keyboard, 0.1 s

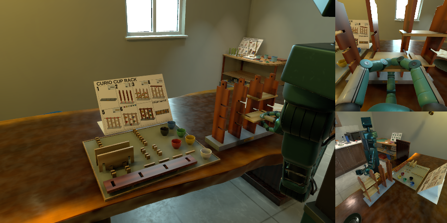R 458 437 974, -47 5 88, 79 48 39, 2, tips 0 -6 147, 6 3 148, -13 8 151. Base. Camera 605, 1 39 92, 100 -2 0

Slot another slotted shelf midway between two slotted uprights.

> a1 w2 z23
